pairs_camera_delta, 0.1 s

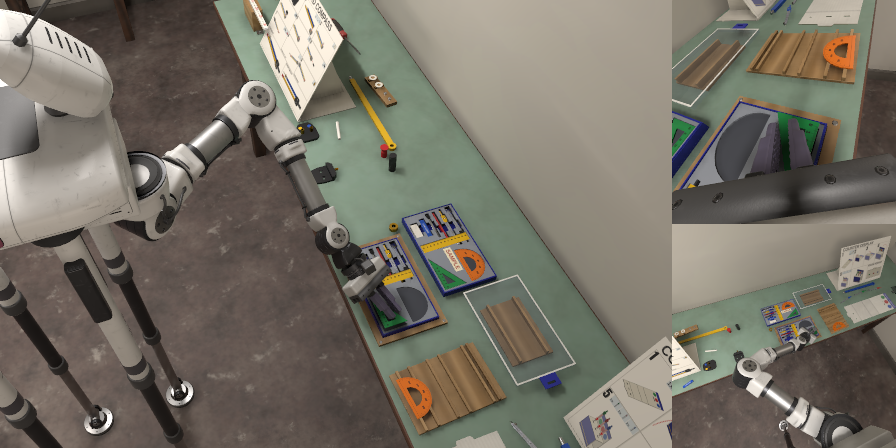R 134 204 1580, 64 76 10, -64 60 -48, 12. Base. Camera 2186, -1 -63 -78

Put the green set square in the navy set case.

position x=+1 y=+6 z=+8 rotation rx=+0.5 ry=-0.3 rz=-0.4 grip=-3 | base forward=+0 left=+0 turn_left=+0.0
